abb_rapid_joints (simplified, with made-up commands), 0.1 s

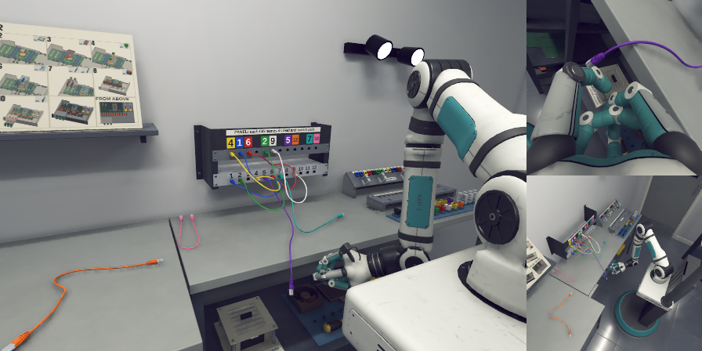R joints 29 55 135 110 68 -76, 467 28 830, 64 64 -42, 52 -76 -38, 22, tips 0 -19 132, -14 5 115, 11 16 133, -11 15 133, 20 7 90. Torso joints 703. Base. Camera -78 449 1308, 87 -40 -27, -41 -91 2
MoveAbsJ [28.5,54.9,135.0,110.3,68.4,-75.6], v10, fine, tool0;
g_MoveTo 21.9;
Set_thumb [0.0,-18.8,132.4];
Set_index [-14.1,4.6,114.9];
Set_middle [10.8,15.7,133.0];
Set_ring [-11.1,15.3,133.0];
Set_little [20.3,7.4,89.9];
Set_torso [702.9];
Set_base [0.0,0.0,0.0];

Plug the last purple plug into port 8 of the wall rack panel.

MoveAbsJ [28.1,55.9,133.8,108.8,69.3,-74.9], v60, fine, tool0;
g_MoveTo 21.2;
Set_thumb [0.0,-19.2,132.9];
Set_index [-18.6,5.9,107.3];
Set_middle [11.1,15.8,133.4];
Set_ring [-11.0,15.5,133.2];
Set_little [19.7,6.6,93.4];
Set_base [0.0,-0.1,0.0];
